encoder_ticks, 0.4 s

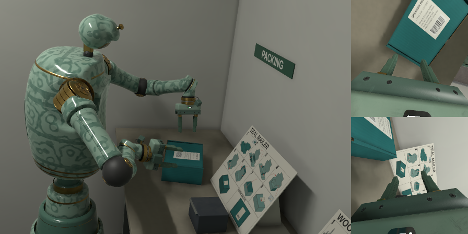R joints 61 47 -103 135 -11 -86 32, 443 -99 159, 92 33 -20, 20 4 98, 60. L joints 57 45 -44 102 113 -119 11, 496 236 148, 6 -23 -97, -96 -29 1, 60. Torso joints 328. Base. Camera 359 -1589 869, 4 94 -34, 100 -1 10
2739,2584,882,3579,1922,1064,2416,60,2691,2560,1550,3210,3334,690,2168,60,328,0,0,2048

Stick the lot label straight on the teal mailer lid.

2739,2584,881,3578,1921,1064,2416,60,2703,2624,1594,3113,3381,678,2034,60,328,0,0,2048
